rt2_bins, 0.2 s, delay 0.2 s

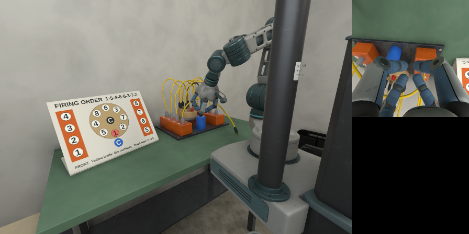R 402 81 169, 54 -3 -84, 46 85 26, 22, tips 0 -21 157, 20 0 157, 0 20 157, -20 0 157. Base. Camera -284 475 355, 90 -33 -27, -36 -93 -5

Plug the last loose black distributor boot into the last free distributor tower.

0 118 95 132 118 158 165 219 128 128 128 128 128 128 128 128 128 128 128 128 128 128 128
